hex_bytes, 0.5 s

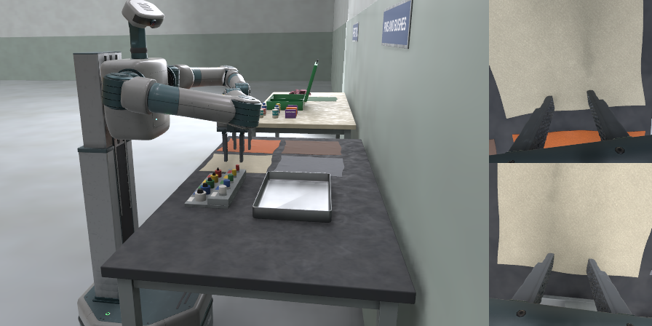R -52 485 1755, 0 100 -1, 98 0 -21, 55. L -17 484 1959, 0 100 0, -99 0 12, 56. Base. Camera 534, 0 28 96, 100 1 0

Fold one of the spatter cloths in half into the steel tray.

80E8029017E98137F59138138069067F0807810903800800800
